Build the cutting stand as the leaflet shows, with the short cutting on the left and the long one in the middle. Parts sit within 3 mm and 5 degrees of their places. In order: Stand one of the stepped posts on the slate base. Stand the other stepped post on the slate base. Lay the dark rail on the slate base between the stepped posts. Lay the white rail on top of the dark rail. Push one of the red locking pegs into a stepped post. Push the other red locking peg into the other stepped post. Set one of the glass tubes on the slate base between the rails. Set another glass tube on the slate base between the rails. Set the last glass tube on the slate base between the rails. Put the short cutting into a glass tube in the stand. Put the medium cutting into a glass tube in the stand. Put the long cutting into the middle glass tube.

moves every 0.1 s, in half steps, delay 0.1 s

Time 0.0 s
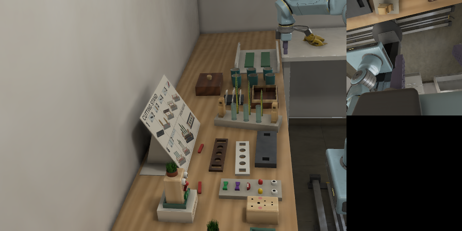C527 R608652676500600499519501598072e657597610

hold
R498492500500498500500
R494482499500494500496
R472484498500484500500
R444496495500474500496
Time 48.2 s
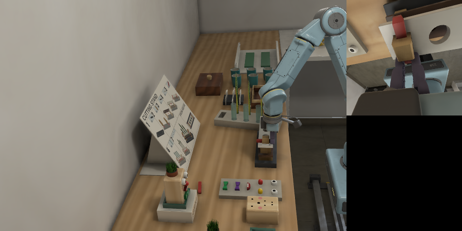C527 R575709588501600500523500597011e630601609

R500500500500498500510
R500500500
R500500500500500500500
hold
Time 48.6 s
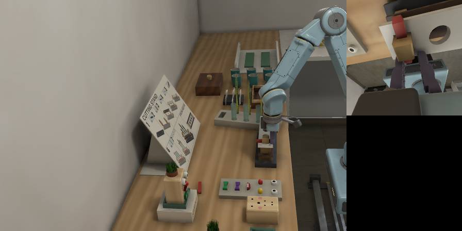C527 R575709588501600500522500598021e630601609

hold
hold
R500496498
R499490496
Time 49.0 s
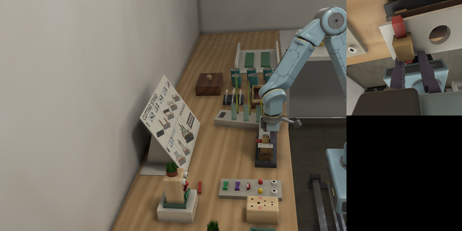C527 R575709588501600500522500598021e630601609

R497472495500492500500
R492454497500482500500e525490496
R477452492500474500500e512498504
R457460487500466500500e486508514
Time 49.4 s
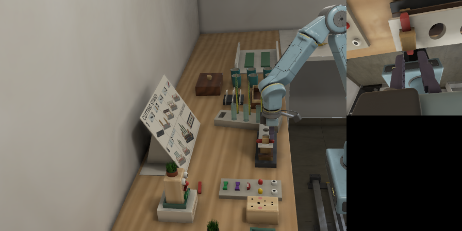C527 R573700587500600500510499599021e634600608

R444476483500462500500e462520522
R438490482500462500503
R434504480500462500500
R434510480500462500500
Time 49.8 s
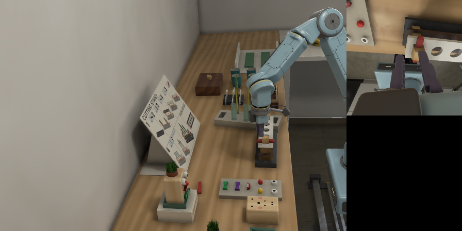C527 R560697583501600501481500598024e623605614

R438514480500462500500
R438518482500462500500
R438520480500462500500
R438522482500462500500
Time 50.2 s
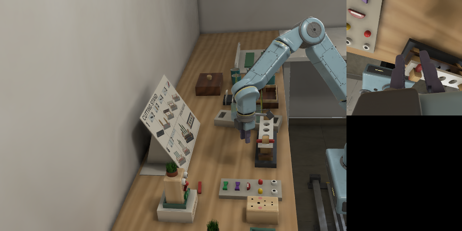C527 R546701578501600501454500589024e609614616

R438522482500462500500
R438522482500464500500e441546501
R440522481500464500500e444548497
R440524481500462502503
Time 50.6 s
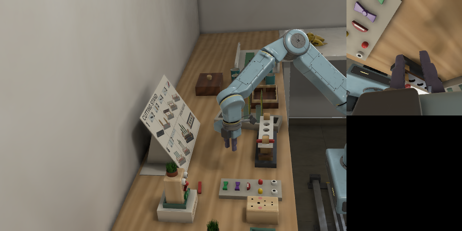C527 R533706574501600501431500572024e596624616

R440524481500462502500
R440524483500462500500
R442528483500462500500
R442530483500462500500
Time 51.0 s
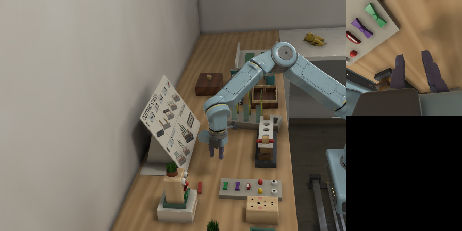C527 R520712570501600501413501549027e585634612

R444532483500464500500
R446536483500464500500
R452542484500462502500
R457548487500464502500
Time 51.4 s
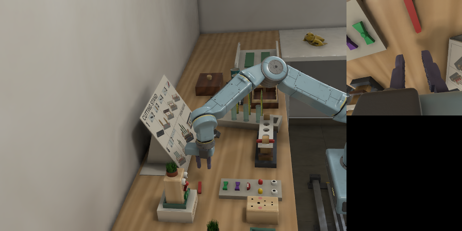C527 R508720567501600501403501523027e576645606

R473542492500472500500
R488532496500480500500e486530502
R496516499
R498506502
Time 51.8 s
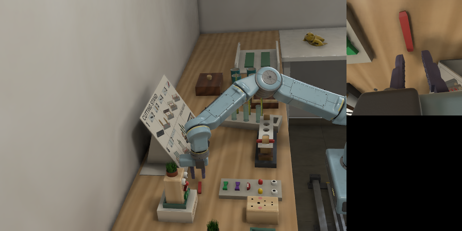C527 R504727566501600501400501507027e572652605

hold
hold
R500508500
R498518500
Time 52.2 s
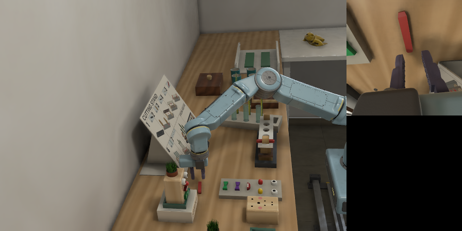C527 R504727565501600501400500508027e572653605

R498530500
R498534500498500500500
R498528500
R496518501
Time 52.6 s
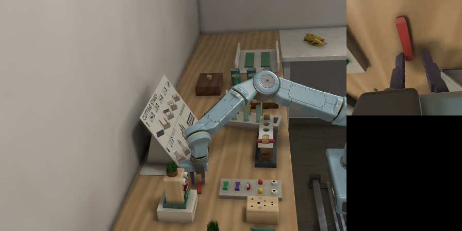C527 R504734566501600500400501508027e570656605

hold
R500504500
R500504500
R500504500500500500482
hold
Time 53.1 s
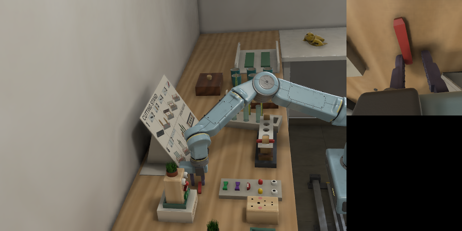C527 R504734566500600500400500508027e570657605

hold
hold
R500504500500500498495
hold
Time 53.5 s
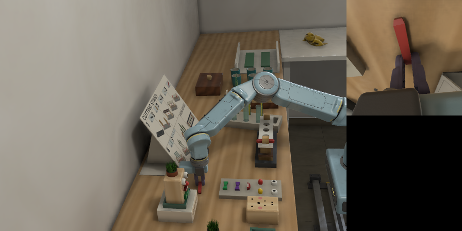C527 R504734566501600500400501508011e570657605

hold
hold
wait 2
R502490500500502500500
R505474505500508500500
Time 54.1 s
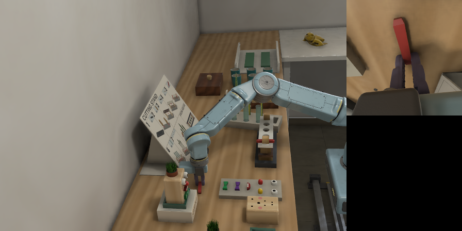C527 R504734566501600500400501508011e570656605

R522452518500518500500
R541442535502528500500
R557444547500534500500e551436550
R568452555500538500500e558438558
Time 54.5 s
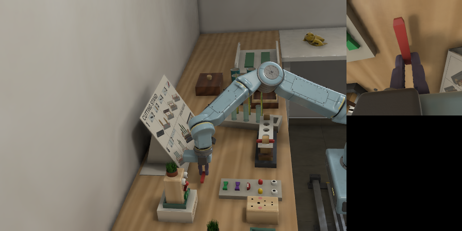C527 R511723572500600500404500527011e578645612

R574462560500538498500e564440557
R576466560500538498500
R575470562500538498500
R575472562500536500500
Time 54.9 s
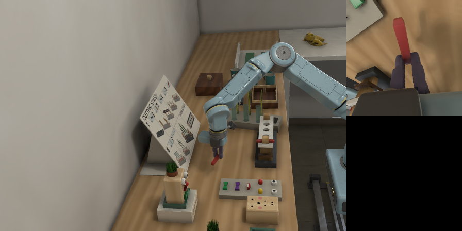C527 R528715585501600500416501554011e593631623

R575472562500536500500
R576472560500538500500e578452530
R576474560500538498500
R577474563500536498500
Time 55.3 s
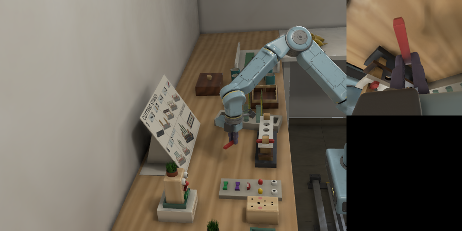C527 R544709599501600500434500575011e610620629

R578474561500536500500
R578474561500538500500
R578472559500538498500e587458497
R580472557500536498500e587460489
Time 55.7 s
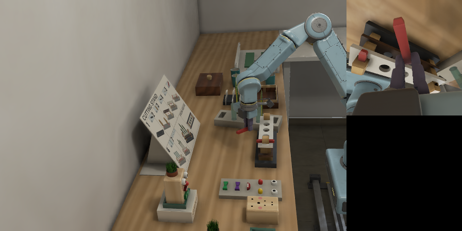C527 R561703612501600500458500591011e629610630

R583474553500536500500e587460477
R585474552500538500500e586462465
R586474548500538500500e582464454
R587476542500536498500e570460430
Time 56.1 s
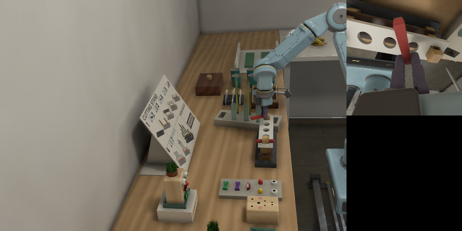C527 R580697623500600500485500599011e648602622

R588488536500536498500e552462415
R584506531502536500500e538472427
R565536524502534500500
R542558517500530500500
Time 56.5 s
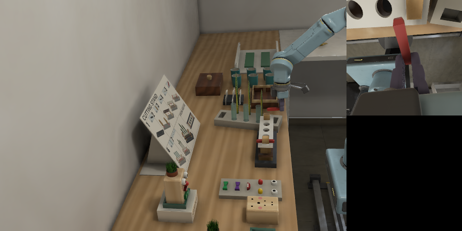C527 R597699630501600501512499599011e656596609

R519556507500520500500
R508540501500510500500
R500520500500504498500
hold
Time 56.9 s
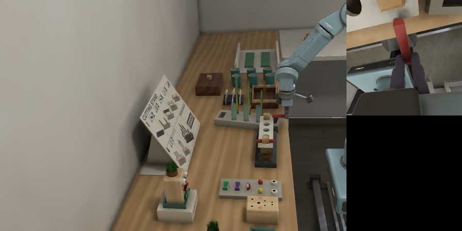C527 R600708631501600500522500597011e654598615

hold
hold
R494502499500500502500
R488504498499500504500
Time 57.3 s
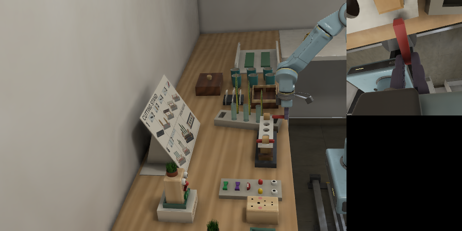C527 R599708631501600500522500597011e654598616

R486504500
R486502502
R483500503
R479498505
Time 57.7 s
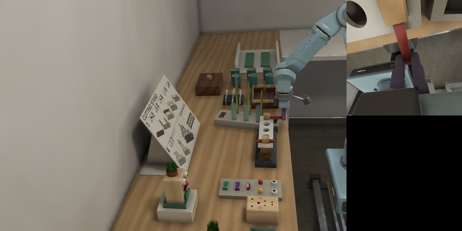C527 R596709631500600500522500597011e652599618

R475498506
R473500506
R473500506
R470500508
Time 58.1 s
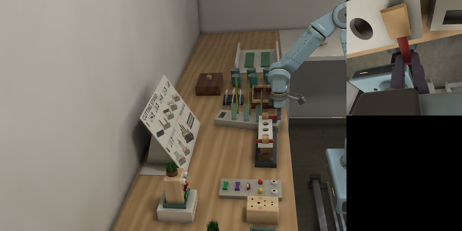C527 R591708632501600500523500597011e649601621

R469502507
R475504506
R481504503
hold
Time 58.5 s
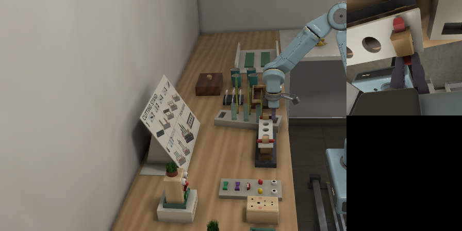C527 R586709634500600500522500597011e646603624

hold
hold
R500500500500500500510
hold
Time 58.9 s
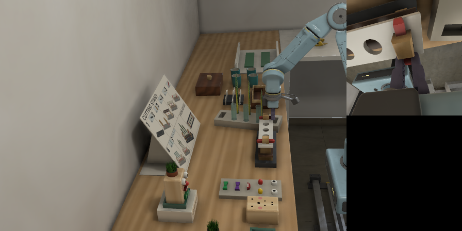C527 R586709634500600500522500597011e646603624

hold
hold
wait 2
R504500501
R506502499498500500487
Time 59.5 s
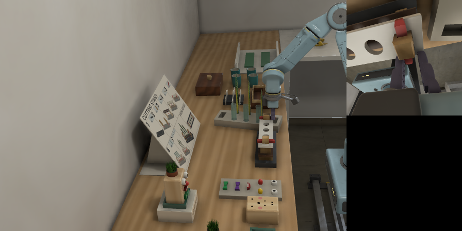C527 R586709634500600500522500597021e646603624

hold
hold
hold
hold
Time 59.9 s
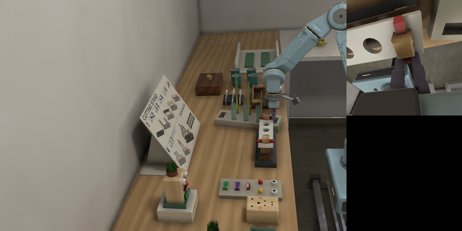C527 R587709633500600499522501597011e647603624

hold
R502500500500500500496
hold
R500500500
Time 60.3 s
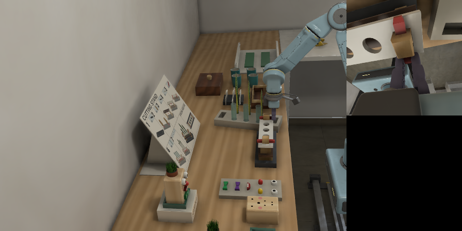C527 R587709633500600499522501597011e647603624

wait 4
R498500500
R496500501
R496500501
hold
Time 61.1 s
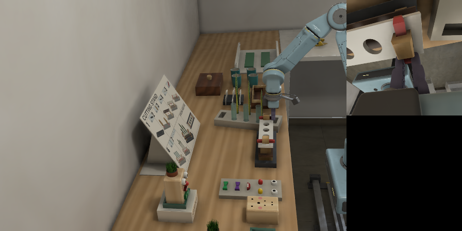C527 R586709634500600499522501597011e646603624

hold
R500500500500500500510
hold
hold
hold
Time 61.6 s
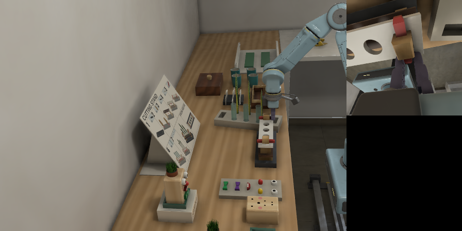C527 R586709634500600499522501597021e646603625

hold
hold
R498496498
R498488498500502500500
R498470500502510502503
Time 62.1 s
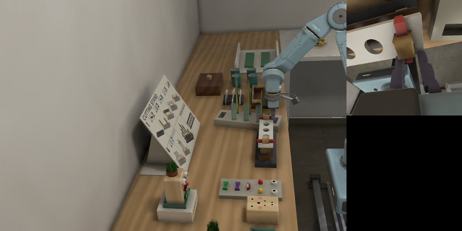C527 R586708633500600499523501597021e647602624

R497452506502518502505e521484469
R491448521503526505500e518488474
R482456540503534507504
R474468553503538507500
